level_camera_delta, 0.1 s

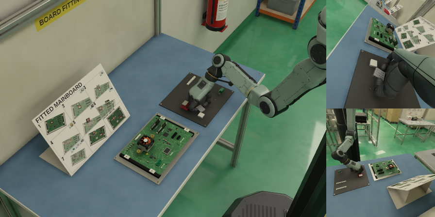R 190 1385 1339, 0 100 0, -83 0 -56, 18, tips 22 30 128, 23 82 131, 8 52 90, -13 49 80. Camera 1387, 0 72 70, 100 -1 0

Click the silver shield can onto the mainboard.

R500500500500500500499t500501501i500498500m500500500r500501500
